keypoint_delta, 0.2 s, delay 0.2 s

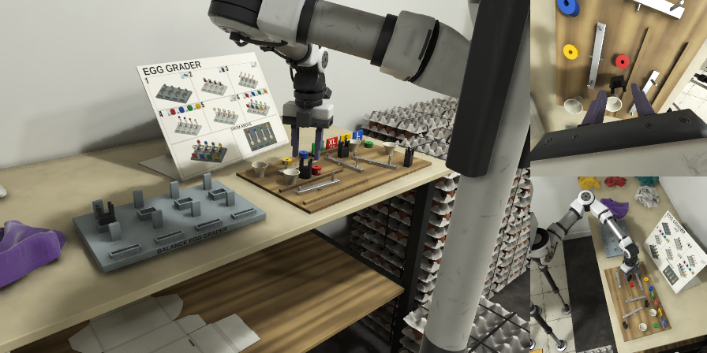R 103 348 968, 1 100 0, 93 -1 -36, 44. Base. Camera 423, 0 39 92, 100 -1 0

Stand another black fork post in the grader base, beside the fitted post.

R499524501501499503499499498
